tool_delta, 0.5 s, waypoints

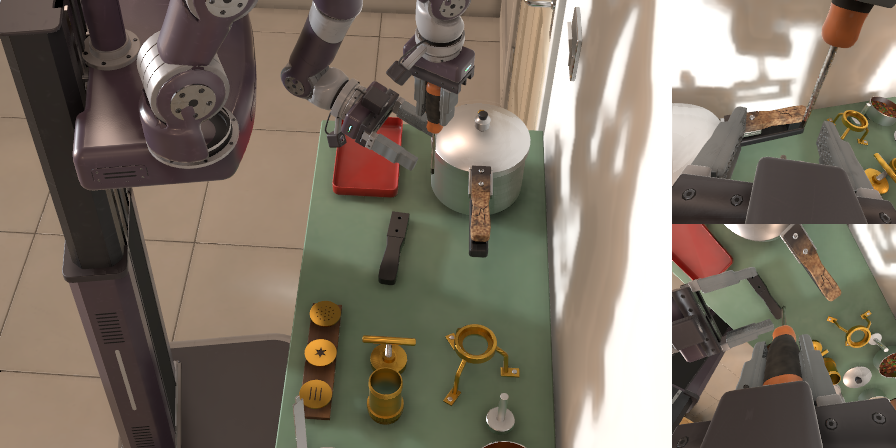R 124 1181 1233, 0 100 0, 83 0 -55, 31. L 108 1298 1274, 83 27 -48, -50 1 -87, 72. Base. Camera 1534, -2 76 65, 100 2 0

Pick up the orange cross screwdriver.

R558540526500499501490 L444450513512449493522 B500500500
